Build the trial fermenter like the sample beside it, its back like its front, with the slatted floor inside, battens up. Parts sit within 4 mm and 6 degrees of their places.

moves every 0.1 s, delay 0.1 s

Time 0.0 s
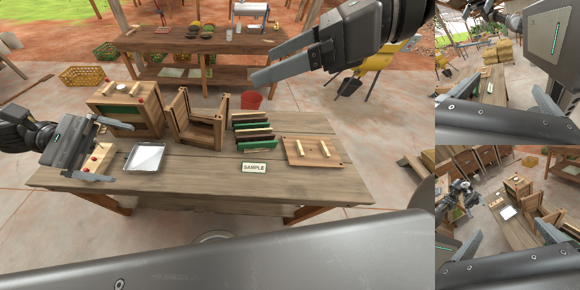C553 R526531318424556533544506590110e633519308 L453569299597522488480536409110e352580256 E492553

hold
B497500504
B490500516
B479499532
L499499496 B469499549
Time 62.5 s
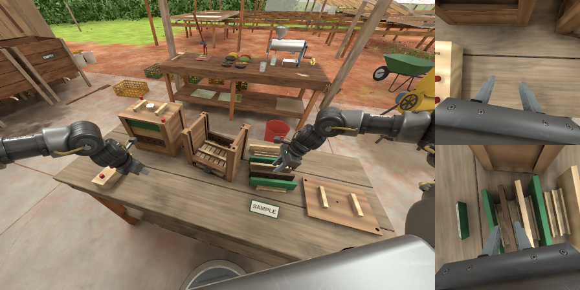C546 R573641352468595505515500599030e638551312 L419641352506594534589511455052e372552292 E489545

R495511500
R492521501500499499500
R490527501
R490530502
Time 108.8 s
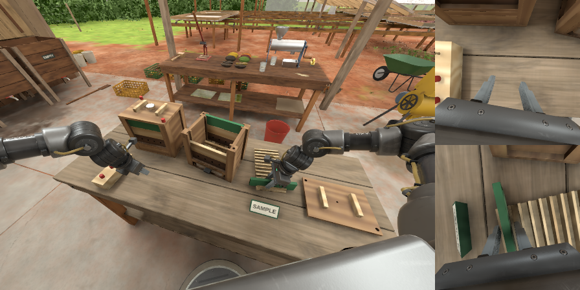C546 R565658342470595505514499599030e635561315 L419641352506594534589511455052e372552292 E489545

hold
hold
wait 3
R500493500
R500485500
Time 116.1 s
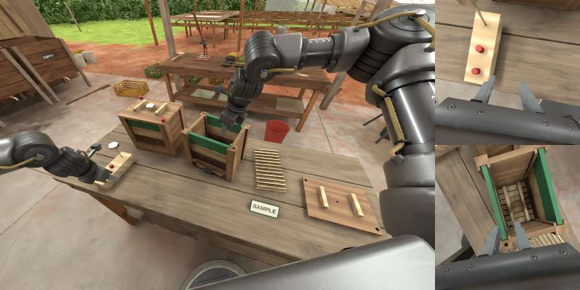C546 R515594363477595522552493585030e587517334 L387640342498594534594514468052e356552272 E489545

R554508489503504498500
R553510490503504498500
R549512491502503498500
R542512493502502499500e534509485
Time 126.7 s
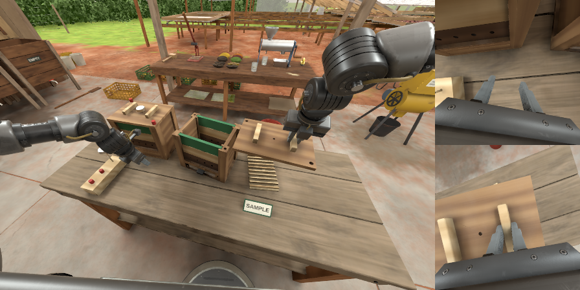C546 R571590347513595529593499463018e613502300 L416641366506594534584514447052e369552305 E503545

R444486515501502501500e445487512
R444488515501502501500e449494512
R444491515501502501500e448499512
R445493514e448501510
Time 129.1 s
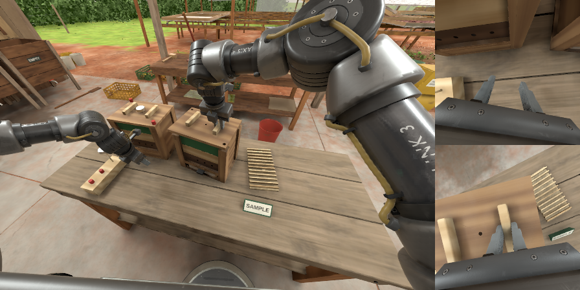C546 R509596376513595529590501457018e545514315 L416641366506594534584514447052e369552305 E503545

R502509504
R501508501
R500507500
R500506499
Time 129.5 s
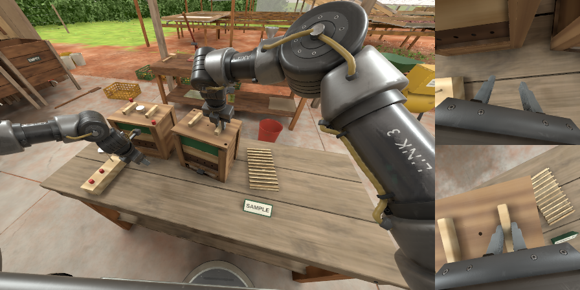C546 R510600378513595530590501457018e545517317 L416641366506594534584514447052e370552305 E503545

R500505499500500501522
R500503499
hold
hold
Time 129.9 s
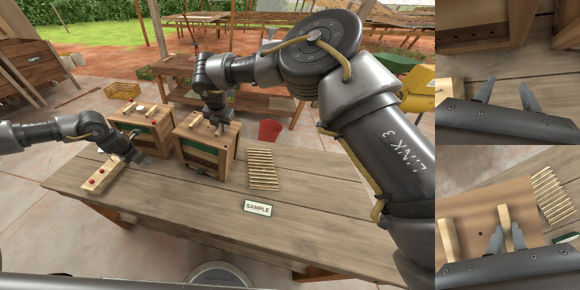C546 R510602378513595530590501457026e545519318 L416641366506594534584514447052e370552305 E503545

hold
R500500500500500500500
R500500500
hold
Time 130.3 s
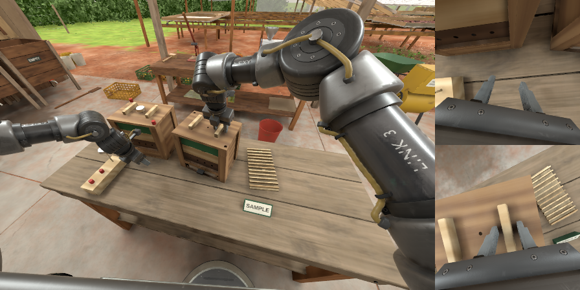C546 R510603378512595530590502457040e546519318 L416641366506594534584514447052e370552305 E503545

hold
R499494498 L499493500500500500518
R499487496 L497485500
R497477492 L489472500500497499500
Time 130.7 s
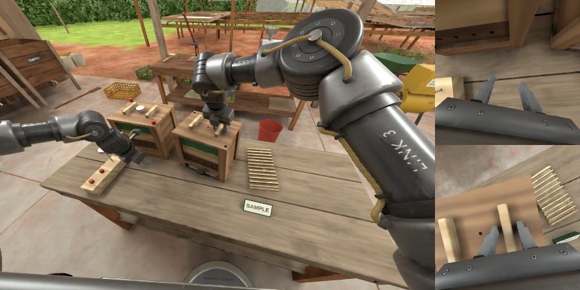C546 R510602378512595530590502457040e546518318 L416640366506594534584514447052e369552305 E503545

R497470490 L480463499500493499500
R502467492 L467459499500485497500
R510468496 L458462500500478496500
R527472501 L450468501501472495500
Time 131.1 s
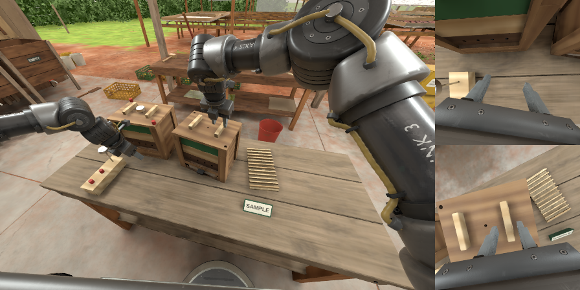C546 R510591375512595530590502457040e546511315 L408627367505594534589512455070e365546299 E503545

R542477503e536477495 L446472502501469495500
R554484503 L443479502502468495500
R557489503501500501500 L443484503502469495500
R558495503 L447498505502474496500e494500489
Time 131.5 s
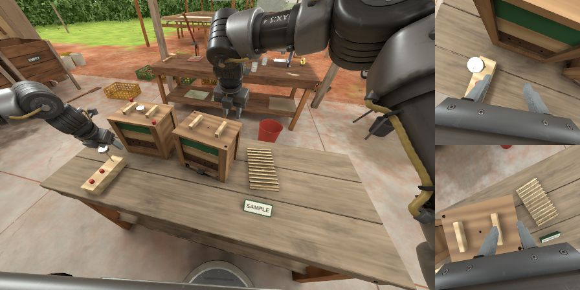C546 R524582376512595530590502457040e559503312 L387616367498593536600505495070e359544290 E503545

R557498503501500501500 L455509509502481498500
R557501503501500501500 L470516510502488499500
R557502504501500502500 L485515508501494500500
R558504503501500501500e549501491 L496510504
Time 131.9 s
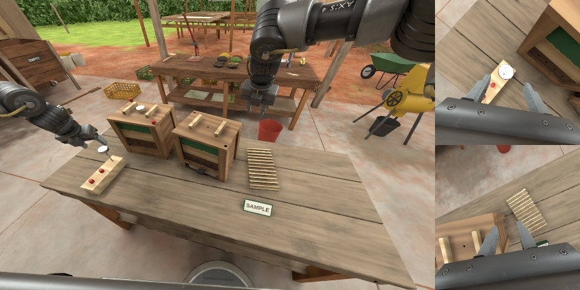C546 R547580377511594532590504457040e581500311 L369617370491592537597500523070e358545287 E503545

R557504503501499501500e544501489
R552504502e540505490
R546504502e538512493
R534504501
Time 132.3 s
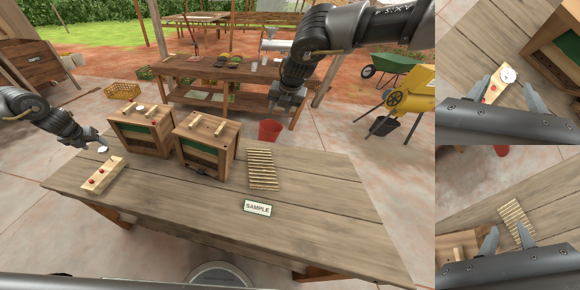C546 R569582378508594533591506458040e599502307 L368620371490592537597500525070e358546288 E503545

R522503501
R510502501
hold
hold
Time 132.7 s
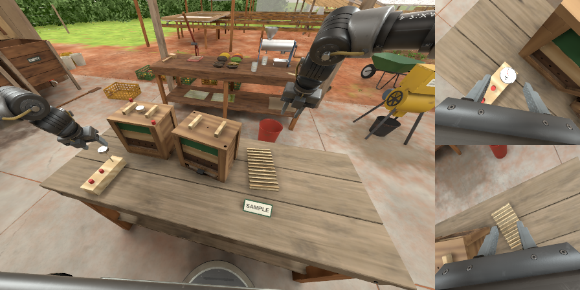C546 R579584378508594533591506458040e607505305 L368620371490592537597500525070e358546288 E503545

hold
hold
L501505503
L500512506501499501500
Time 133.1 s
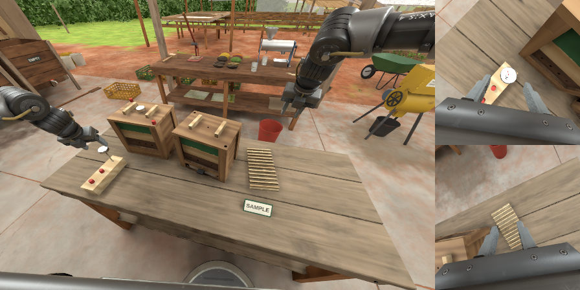C546 R579583378509594533591506458040e607505305 L368620371490592537597500525070e358546288 E503545

L499521509
L498525511502499501500
L498523510501500500500
L498515507
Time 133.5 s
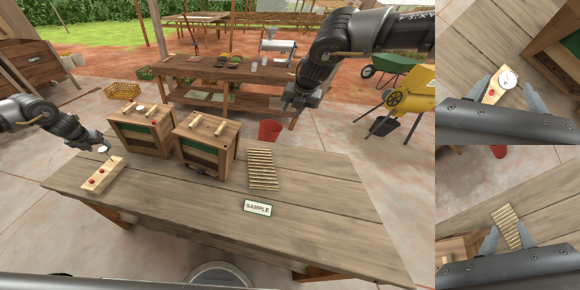C546 R579583378509594533591506458040e607505305 L367627375489592538597501526070e359549291 E503545

L499507503
hold
hold
L500499500500500500460
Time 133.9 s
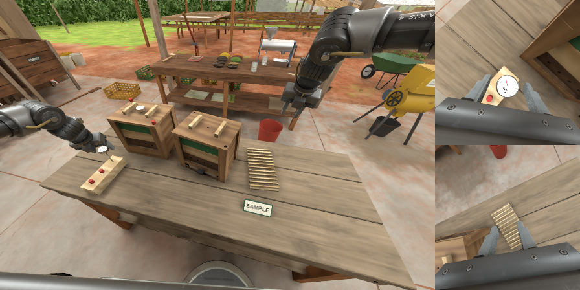C546 R579583378509594533591506458040e607505305 L367631377489592538597500526070e360550293 E503545

L500500500500500500460
L500500500500500500460
L500500500500500500460
L500499500500500500460
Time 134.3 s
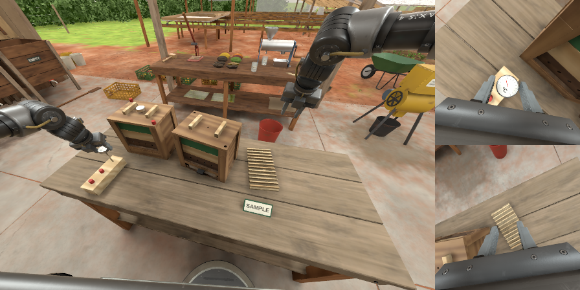C546 R579583378509594533591506458040e607505305 L367631377489592539597500526045e360550293 E503545

L500499499500500500490
L501500499500500500490
L500500500500500500490
hold
hold
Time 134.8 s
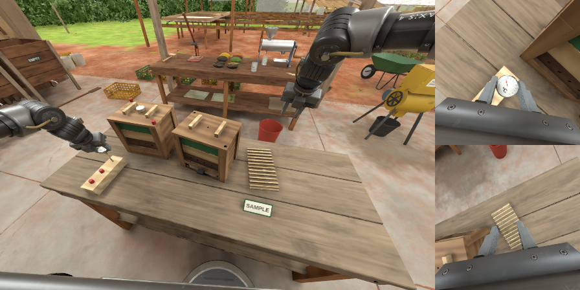C546 R579583378509594533591506458040e607505305 L367631377489592538597500526042e360550293 E503545

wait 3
L501493499
L501486499
L500473500
L501461500
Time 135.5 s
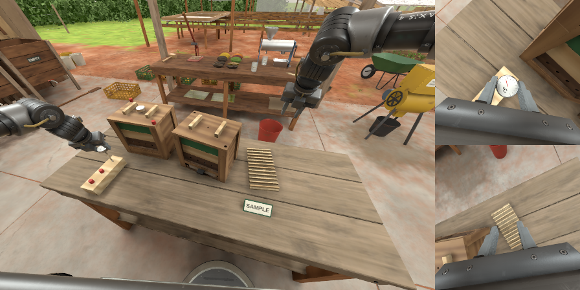C546 R579583378509594533591506458040e607505305 L367629376489592538597500526042e360550292 E503545

L503451500
L507446499
L514445499500501500500e505474502
L522446500500502500500e508469504
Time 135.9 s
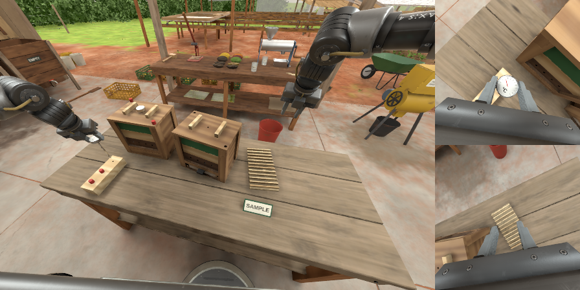C546 R579583378509594533591506458040e607505305 L368611376489592539597500526042e360543291 E503545

L530450500499503500500e513463507
L536453500499503500500e516459507
L540458500500503500500e520456507
L543461501500503500500e522458507
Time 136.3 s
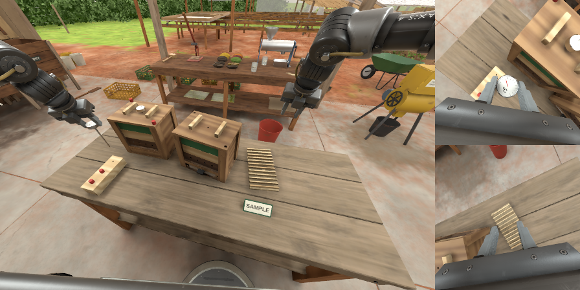C546 R579584378509594533591506458040e607505305 L379591376491592539597500522042e365529293 E503545

L546465501499503500500e525461508
R500499499 L548468501499503500500e527466510
L551471502500503500500e529468510
L552474502500504500500e530469510
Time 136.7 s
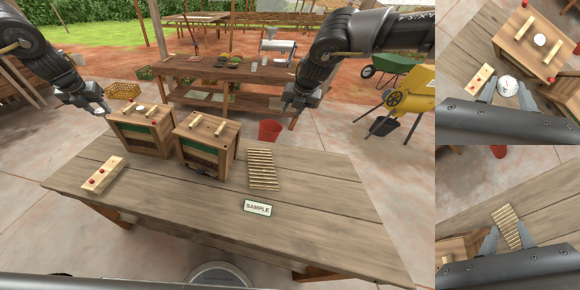C546 R579583378509594533591506458040e607505305 L397576376492592539598501519042e374513296 E503545

L553476503500504500500e532472512
L553478503499503500500e533478514
L554480504499503499500e535482515
L555482505500503499500e539479512
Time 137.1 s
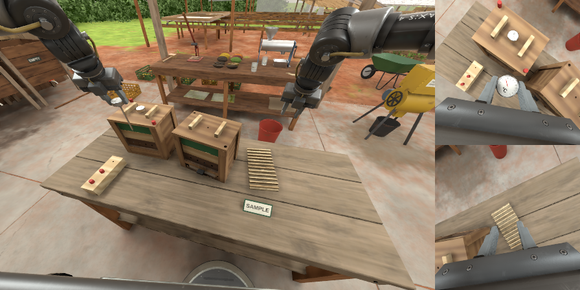C546 R579584378509594533591506458040e607505305 L418567377494592539599501514042e387502301 E503545

L556484506500503500500e542478510
L556485506500503500500e544481511
L556487506
L556490507500502500500
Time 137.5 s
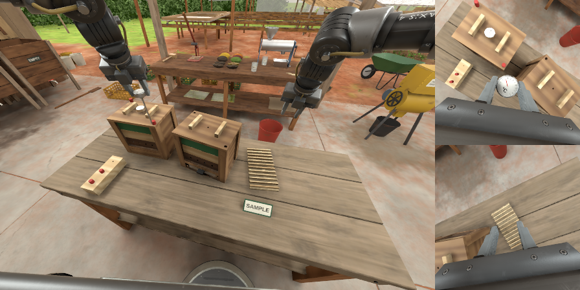C546 R579583378509594533591506458040e607505305 L440560379495592539599501510042e404494305 E503545

L556493508
L557495508
L557498508
L557500507
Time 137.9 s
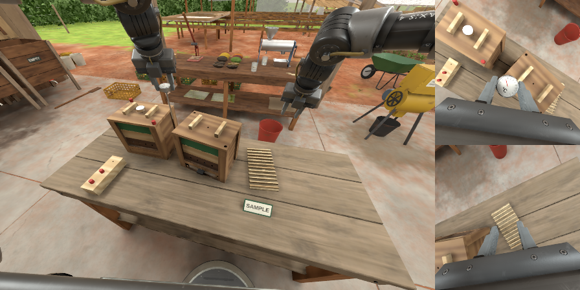C546 R579584378509594533591506458040e607505305 L463557382496592538600501508042e423492311 E503545

L557505508
L554512507e550509508
L547520506e541512508
L536525505e530515509
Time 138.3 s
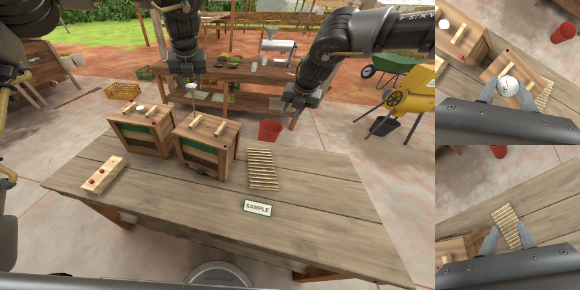C546 R579584378509594533591506458040e607505305 L485559385496592538600501508042e444494315 E503545

L521523503e516514508
L509517501
L501509500
hold
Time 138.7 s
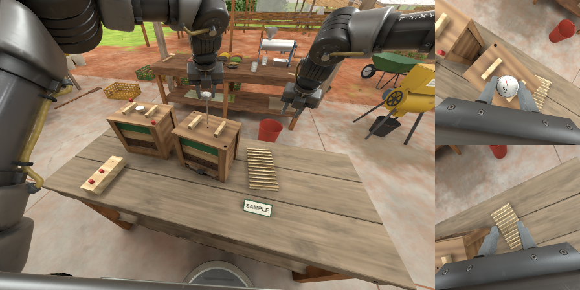C546 R579584378509594533591506458040e607505305 L496568386496592539600501508042e452499318 E503545

hold
hold
hold
L499501500
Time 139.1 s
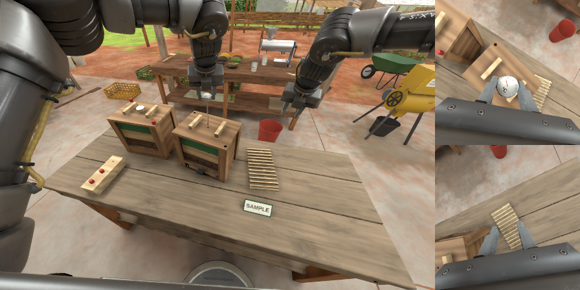C546 R579583378509594533591506458040e607505305 L496569386496592539600501508042e452500318 E503545

L498502500500500499500
L498504501
L499505501
L500506500
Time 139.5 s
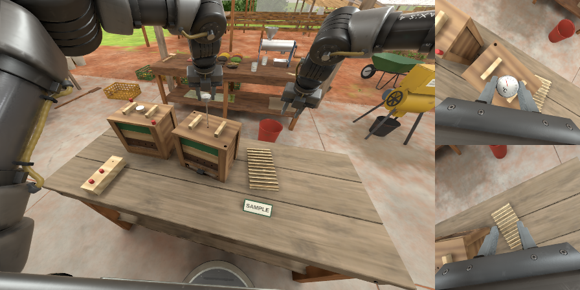C546 R579583378509594533591506458040e607505305 L495569386497592539600500508042e451500319 E503545

L500506499
L500505499
L500505500
L500504500
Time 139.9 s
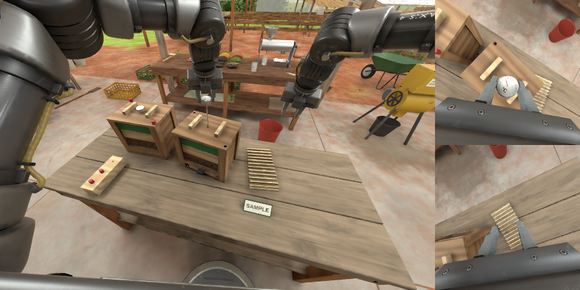C546 R579583378509594533591506458040e607505305 L495572386497592539600500508042e451501319 E503545

hold
hold
hold
L500504499
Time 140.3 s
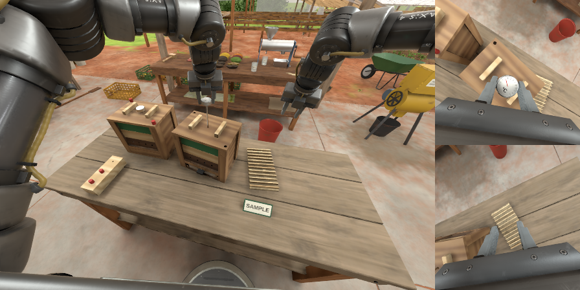C546 R579583378509594533591506458040e607505305 L495573386497592539600500508042e451502320 E503545

L500510499
L499521500
L499529501
L499536500
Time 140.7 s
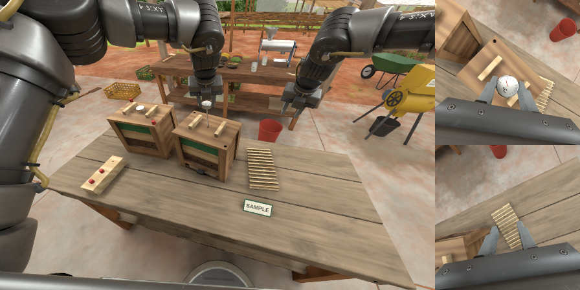C546 R579583378509594533591506458040e607505305 L495579386497592539600500508042e450504321 E503545

L500536500
L500536499
L500533499
L500527499499500500500
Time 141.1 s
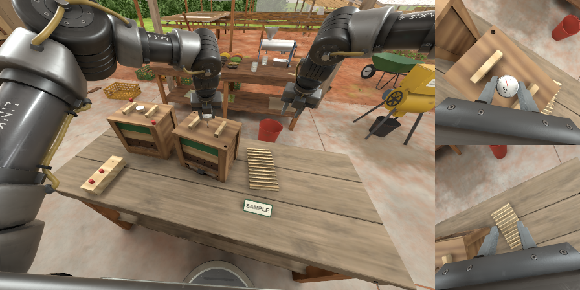C546 R579583378509594533591506458040e607505305 L495593386497592539600500508042e449512326 E503545

L500519500
L500512500
L500509499500500500520
hold
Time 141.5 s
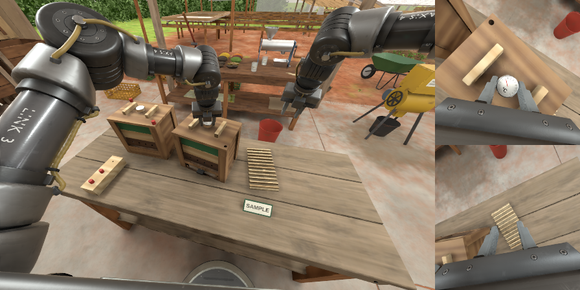C546 R579583378509594533591506458040e607505305 L495601386497593538600500508042e449517328 E503545

hold
hold
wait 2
L500494498e502493497
L501487495
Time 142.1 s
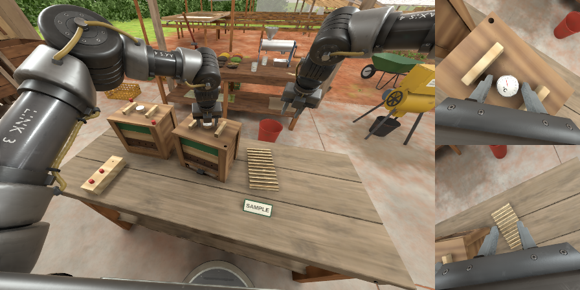C546 R579583378509594533591506458040e607505305 L495601386497593538600500508062e449518329 E503545

L501476490
L500469486500500500480
L493467487500499500500
L483472488
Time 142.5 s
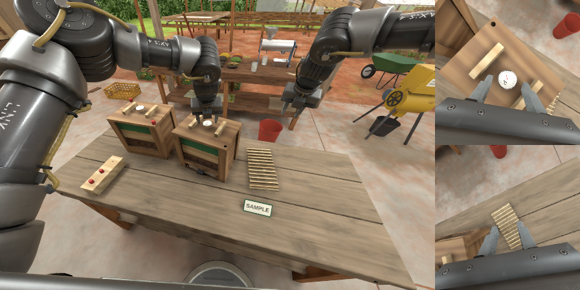C546 R579583378509594533591506458040e607505305 L495593383497592538600500508062e448511326 E503545

L468480485500498500500
L456490479500498500500
L448499475499497500500
L447504473499496500500e449494489
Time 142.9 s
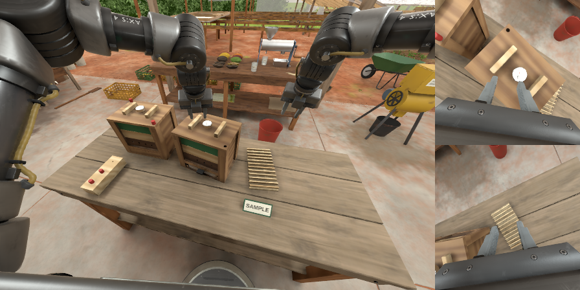C546 R579584378509594533591506458040e606505305 L484585377496592538599500511042e435504322 E503545

L448509472499496500500e451497487
L449511471499496500500e452500486
L450513472499495500500e453504486
L449514474499495500500
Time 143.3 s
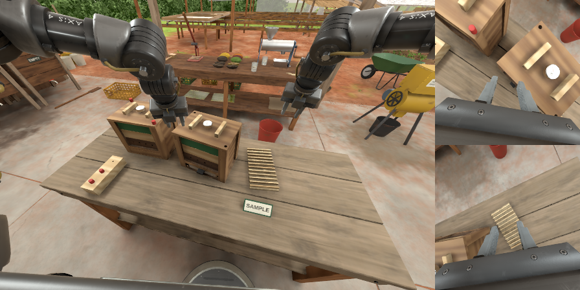C546 R579583378509594533591506458040e607505305 L463587366494593537599500516042e415503317 E503545

L448516475499496500500
L449517475499496500500
L449518476499496500500
L449519478499496500500e456516477
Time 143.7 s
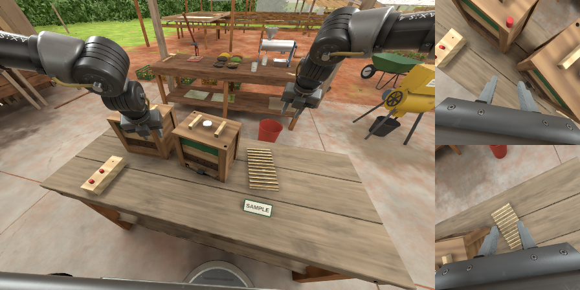C546 R579584378509594533591506458040e607505305 L443594356492593536598499522042e396507311 E503545

L448520481
L448520482499498501500
R500500500 L447521484
L447522486
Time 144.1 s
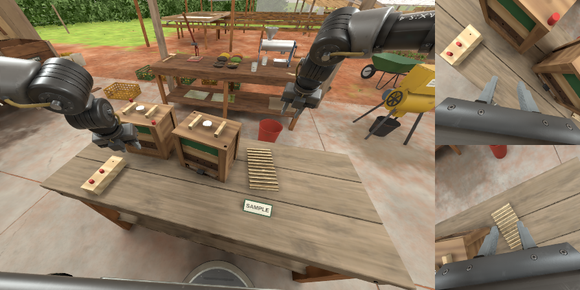C546 R579584378509594533591506458040e607505305 L422602348491593535597500525042e377516301 E503545

L447524488500500500500e459533461
L448524489e464534460
L448524491e468535459
L448525492e471541459
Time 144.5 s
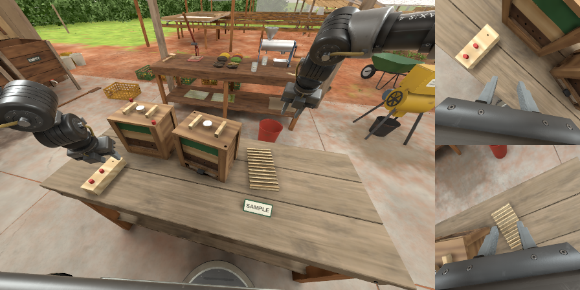C546 R579583378509594533591506458040e607505305 L401611343491593535597500526042e360529286 E503545

L449526494e477541462
L448528494e481538462
L450529495e486532466
L452531496e490526471
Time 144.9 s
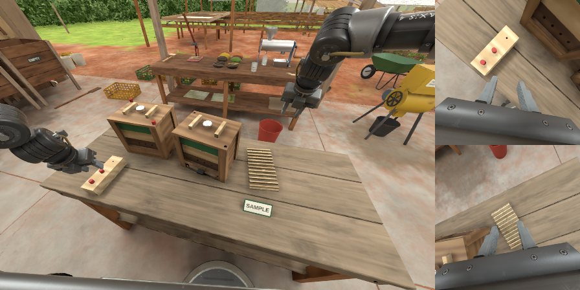C546 R579583378509594533591506458040e607505305 L380622341491593534597500526042e350545270 E503545

L458532498
L465532500
L477526502
L489518503
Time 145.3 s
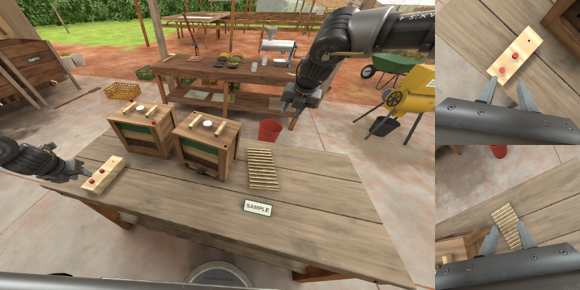C546 R579583378509594533591506458040e607505305 L362635340491593534597500526042e347553262 E503545

L497508502
hold
hold
hold
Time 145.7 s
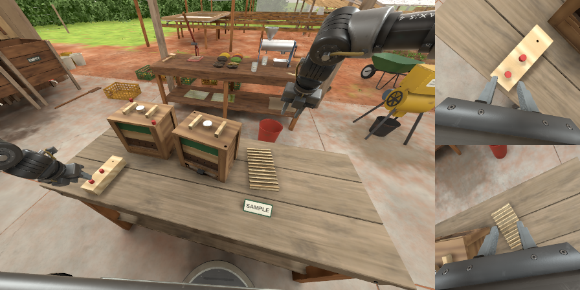C546 R579583378509594533591506458040e607505305 L359640340491593535597500526042e347554262 E503545

hold
L500506503
L500513505
L499522508
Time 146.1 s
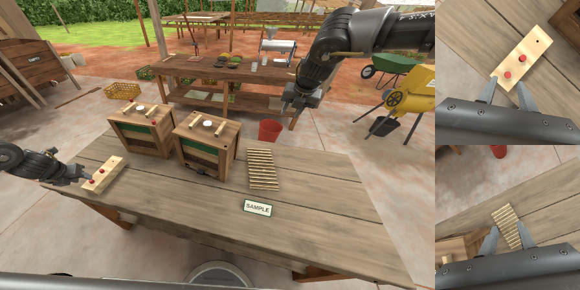C546 R579583378509594533591506458040e607505305 L359641341491593535597500526042e347553262 E503545

Re500500500 L498526510e504507515
L498523509
L498516505
L499507503
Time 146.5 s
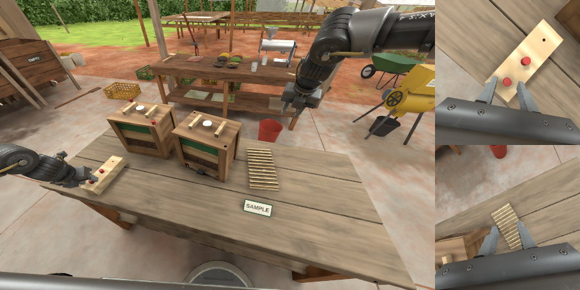C546 R579584378509594533591506458040e607505305 L359650344491593534597500526042e349555268 E503545

hold
hold
L501499500500500500460
L500500500500500500460
L500500500500500500460
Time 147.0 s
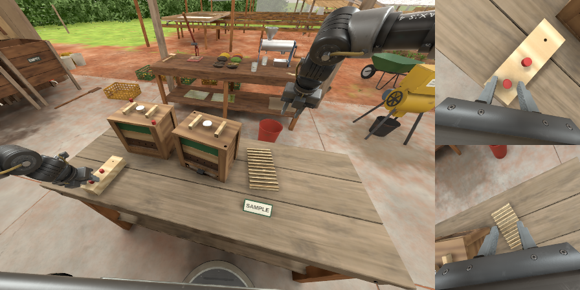C546 R579583378509594533591506458040e607505305 L359651345491593535597500526042e349556269 E503545

hold
hold
L500499500500500500461
hold
